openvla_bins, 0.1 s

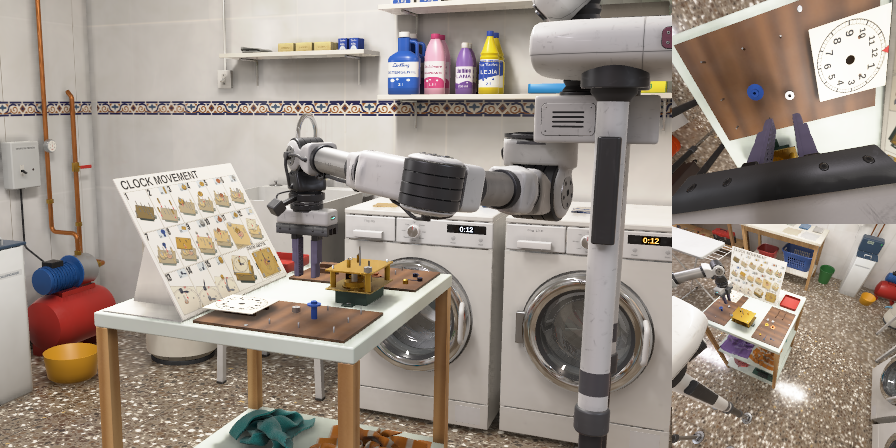R -56 90 1480, 0 99 16, -89 -7 44, 25. Base. Camera 403, 0 -99 -16

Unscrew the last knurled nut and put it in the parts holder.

146 125 135 128 165 133 58 128 128 128
